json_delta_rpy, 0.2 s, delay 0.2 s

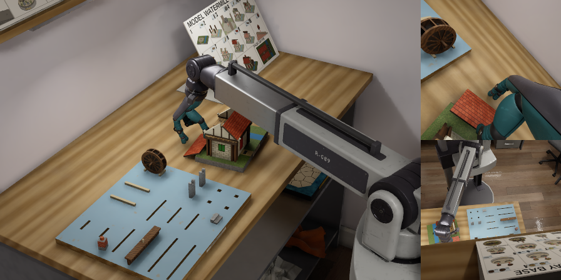R 636 -408 887, -39 7 -92, 90 -16 -40, 62, tips 15 9 122, 24 85 123, 6 86 123, -9 31 78, -18 32 70. Base. Camera 192 1135 1954, 21 -80 -56, -97 -24 -2

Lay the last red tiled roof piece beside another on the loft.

{"arm": {"position": {"x": -2.3, "y": 0.1, "z": -2.2}, "rotation": {"roll": -0.6, "pitch": -1.7, "yaw": 0.0}, "grip": 0.67}}
